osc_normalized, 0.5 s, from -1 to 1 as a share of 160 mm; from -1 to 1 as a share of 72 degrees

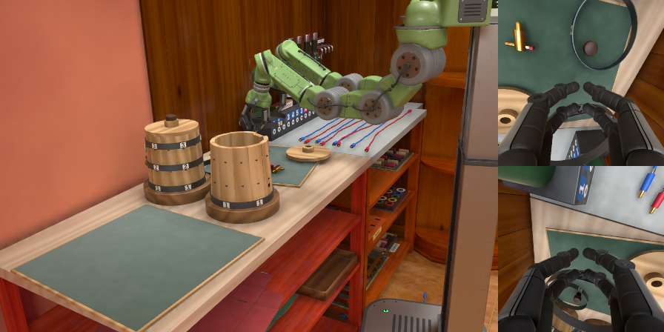R 657 -323 162, 26 13 -96, -96 -1 -26, 5, tips 18 -10 147, 18 11 147, -18 11 147, -18 -10 147. L 656 -81 160, 26 -12 -96, 97 1 26, 5, tips 19 10 146, 18 -10 147, -18 -10 146, -18 10 147. Base. Camera 88 1606 643, 31 -89 -34, -95 -32 -5

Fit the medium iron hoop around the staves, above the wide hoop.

[-0.131, 0.680, 0.414, 0.026, 0.004, -0.024, 0.91, 0.000, 0.000, 0.000, 0.000, 0.000, 0.000, 0.000, -0.007, 0.001, 0.000, 0.000, 0.000, -0.075, 0.682, 0.412, -0.021, 0.001, -0.036, 0.93, 0.000, 0.000, 0.000, 0.000, 0.000, 0.000, 0.000, 0.000, 0.000, 0.000, 0.000, 0.000, 0.000, 0.000, 0.000]
